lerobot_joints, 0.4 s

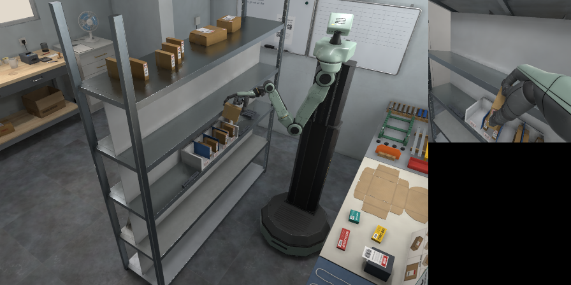R joints 71 11 138 18 -88 17, 353 -450 424, 51 -17 -84, 27 -90 34, 65, tips 13 10 152, 27 50 77, 5 139 148, -13 45 71. Torso joints 827. Base. Camera 1884 480 1440, -66 -47 -58, -59 81 1
{"j1.pos": 70.8, "j2.pos": 10.9, "j3.pos": 137.6, "j4.pos": 18.3, "j5.pos": -88.1, "j6.pos": 17.1, "grip.pos": 57, "thumb_x.pos": 13.1, "thumb_y.pos": 10.3, "thumb_z.pos": 151.6, "index_x.pos": 27.5, "index_y.pos": 50.5, "index_z.pos": 77.1, "middle_x.pos": 5.0, "middle_y.pos": 138.9, "middle_z.pos": 147.8, "ring_x.pos": -13.3, "ring_y.pos": 45.0, "ring_z.pos": 70.5, "t1.pos": 827.0, "forward.pos": 0.0, "left.pos": 0.0, "turn_left.pos": 0.0}

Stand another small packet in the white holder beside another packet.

{"j1.pos": 65.7, "j2.pos": -4.1, "j3.pos": 130.8, "j4.pos": 5.6, "j5.pos": -64.9, "j6.pos": 17.2, "grip.pos": 44, "thumb_x.pos": 12.9, "thumb_y.pos": 21.1, "thumb_z.pos": 152.1, "index_x.pos": 27.1, "index_y.pos": 49.7, "index_z.pos": 77.7, "middle_x.pos": 4.9, "middle_y.pos": 129.0, "middle_z.pos": 150.1, "ring_x.pos": -13.3, "ring_y.pos": 45.4, "ring_z.pos": 71.1, "t1.pos": 827.1, "forward.pos": -0.2, "left.pos": 0.0, "turn_left.pos": 0.0}
